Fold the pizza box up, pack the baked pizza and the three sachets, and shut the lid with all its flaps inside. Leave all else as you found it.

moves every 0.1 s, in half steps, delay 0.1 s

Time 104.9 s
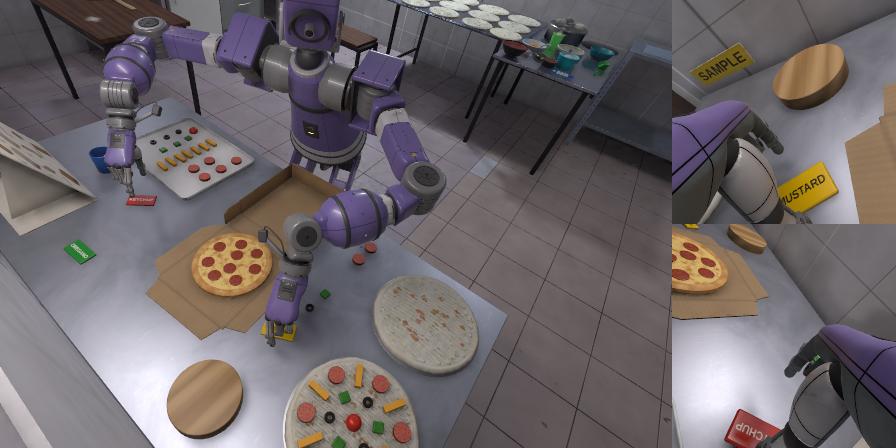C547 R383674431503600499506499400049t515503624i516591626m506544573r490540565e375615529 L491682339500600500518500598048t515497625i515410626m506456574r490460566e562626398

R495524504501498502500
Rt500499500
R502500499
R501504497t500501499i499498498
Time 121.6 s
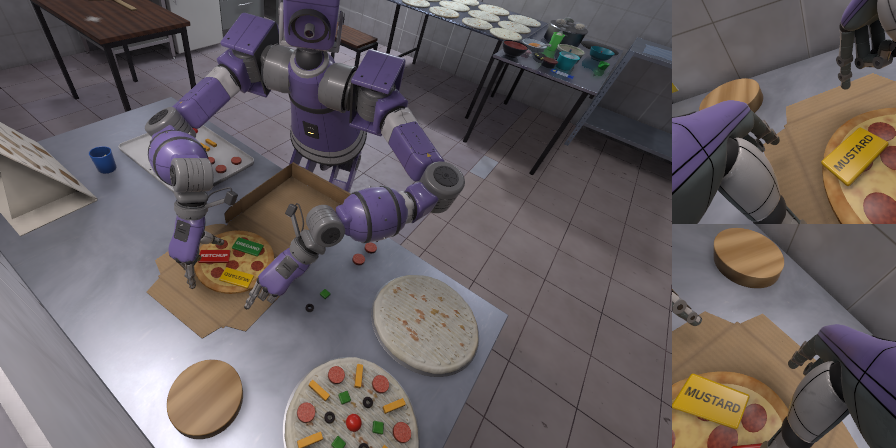C547 R445674371518596521465527410072t515488623i515605623m506544574r490540566e408639447 L481680361474595517556500583071t515513623i515395624m506457574r490460566e575628404

hold
hold
hold
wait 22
R505522511 L500524504
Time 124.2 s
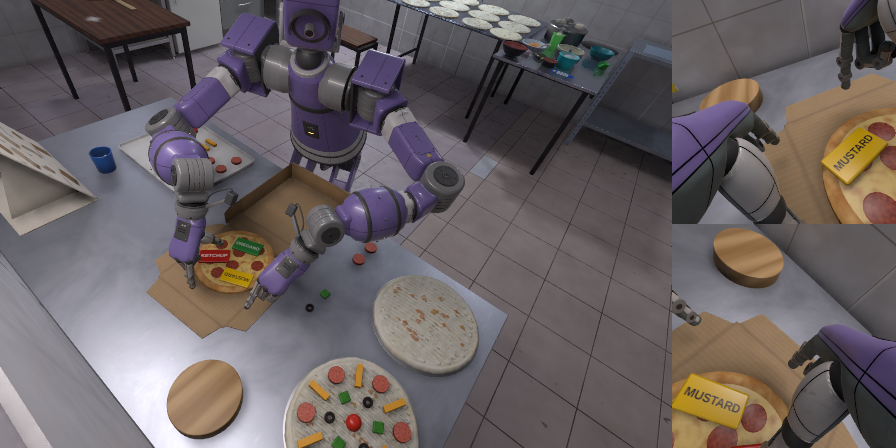C547 R445675371518596521464526410072t515488623i515605623m506544574r490540566e408639447 L481680361474595517556500583071t515513623i515395624m506457574r490460566e575628404

R508542521 L502544508
R507544519 L501546506
R504534509e496512511 L501530502
R506522508 L500516500
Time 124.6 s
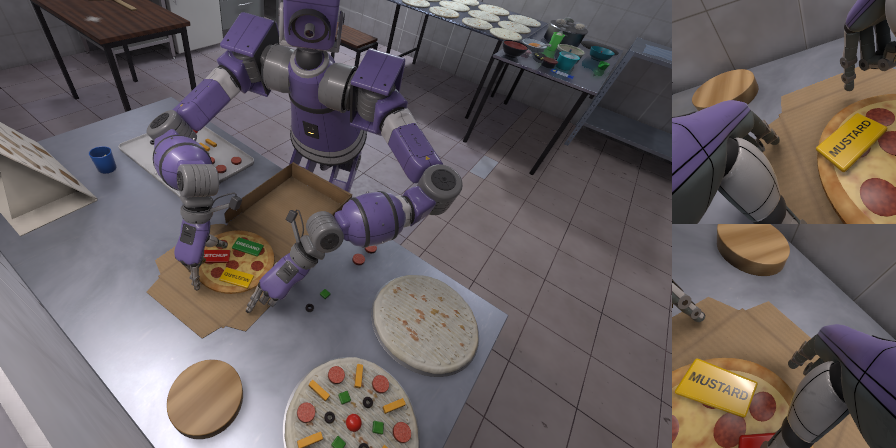C547 R446682374518596521464526410072t515488623i515605623m506544574r490540566e407644450 L481688362474595517556500583071t515513623i515395624m506457574r490460566e575632405

R506508513 L500508500
R508502516
R510500517 Lt499498501i500499500
R517500523
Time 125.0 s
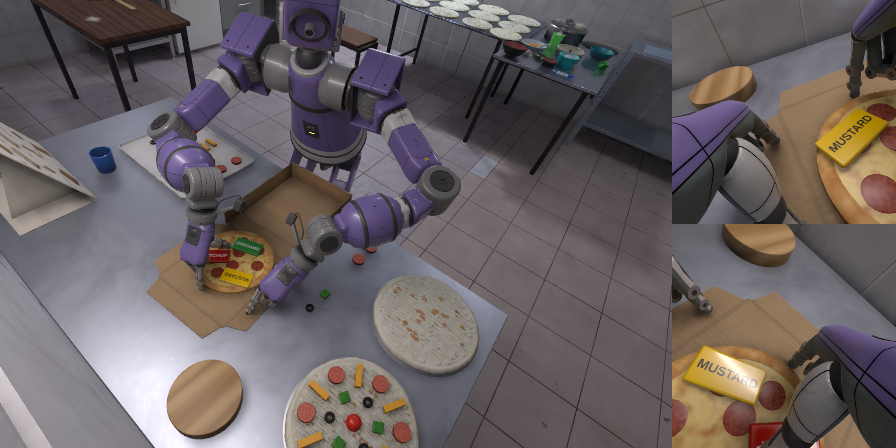C547 R447684377518596521464526410072t515488623i515606623m506544574r490540566e406645452 L481688362474595517556500583072t516513623i515395624m506457574r490460566e575632405

R524500531
R529500542i500498501
R535500550 Lt498498501
R539500554i500497501
